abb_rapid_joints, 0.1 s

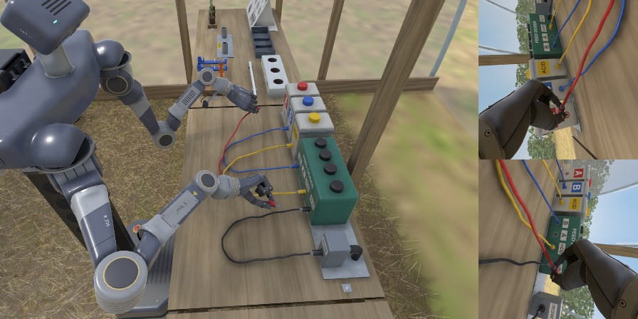R joints 55 80 -104 111 16 -43 13, 569 -170 104, 70 -34 -63, 49 87 8, 3, tips 16 34 124, 17 59 125, 7 45 62, -10 43 56, -22 42 51. L joints 14 23 12 105 33 -79 -95, 565 308 104, 67 35 -65, -50 86 -5, 2, tips 15 -36 124, 16 -61 125, 7 -45 63, -10 -42 56, -22 -42 51. Torso joints 559. Base. Camera 448 -692 845, 4 69 -72, 100 -5 0
T_ROB_R: MoveAbsJ [55.4,80.4,-104.2,110.8,15.6,-42.6,13.4], vmax, fine, tool0;
T_ROB_R: g_MoveTo 3.0;
T_ROB_R: Set_thumb [15.5,33.8,124.1];
T_ROB_R: Set_index [17.1,59.0,125.2];
T_ROB_R: Set_middle [6.6,44.7,62.5];
T_ROB_R: Set_ring [-9.9,43.1,55.7];
T_ROB_R: Set_little [-21.8,41.5,50.8];
T_ROB_L: MoveAbsJ [14.1,23.2,11.8,105.1,32.7,-78.9,-94.5], vmax, fine, tool0;
T_ROB_L: g_MoveTo 2.1;
T_ROB_L: Set_thumb [15.3,-36.0,123.8];
T_ROB_L: Set_index [16.0,-61.1,124.9];
T_ROB_L: Set_middle [6.9,-45.0,62.6];
T_ROB_L: Set_ring [-10.5,-42.4,55.9];
T_ROB_L: Set_little [-21.8,-41.5,51.2];
Set_torso [559.3];
Set_base [0.0,0.0,0.0];

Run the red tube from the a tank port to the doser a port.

T_ROB_R: MoveAbsJ [48.4,84.1,-105.5,103.8,23.1,-33.0,8.9], vmax, fine, tool0;
T_ROB_R: g_MoveTo 0.0;
T_ROB_R: Set_thumb [17.3,50.2,118.2];
T_ROB_R: Set_index [18.8,43.5,118.7];
T_ROB_R: Set_middle [6.6,44.7,62.4];
T_ROB_R: Set_ring [-10.1,43.4,55.5];
T_ROB_R: Set_little [-21.4,41.5,50.7];
T_ROB_L: MoveAbsJ [18.6,29.7,12.2,94.6,40.4,-84.4,-105.2], vmax, fine, tool0;
T_ROB_L: g_MoveTo 0.0;
T_ROB_L: Set_thumb [17.0,-52.0,117.7];
T_ROB_L: Set_index [18.4,-46.1,119.1];
T_ROB_L: Set_ring [-10.7,-42.7,55.5];
T_ROB_L: Set_little [-21.4,-41.5,51.2];
Set_base [0.1,0.0,0.0];
